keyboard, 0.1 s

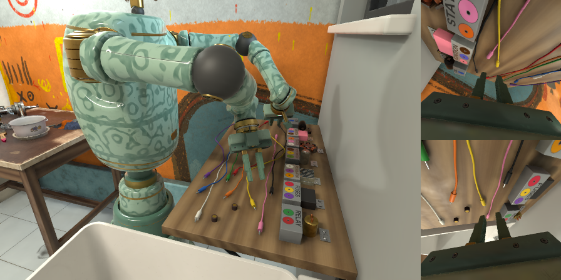R 124 356 566, 16 81 -57, 99 -11 11, 22. L 277 354 991, 11 73 67, -99 10 6, 22. Base. Camera 433, 0 40 92, 100 0 0

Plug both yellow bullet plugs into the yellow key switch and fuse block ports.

R> a2 f9 w4 k3 e1 j1 L> a1 f10 w4 i1 q3 j1
